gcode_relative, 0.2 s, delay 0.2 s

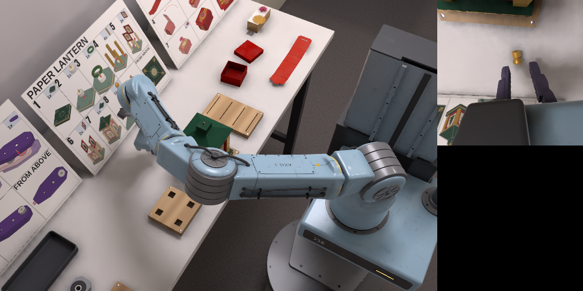R 176 -557 898, -5 17 -98, 96 28 0, 30. Camera 749 -24 1989, -49 -29 -82, -51 86 0

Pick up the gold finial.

G91 G1 X-0.1 Y0.9 Z-6.7 A0.0 B0.0 C-0.3 S29.8
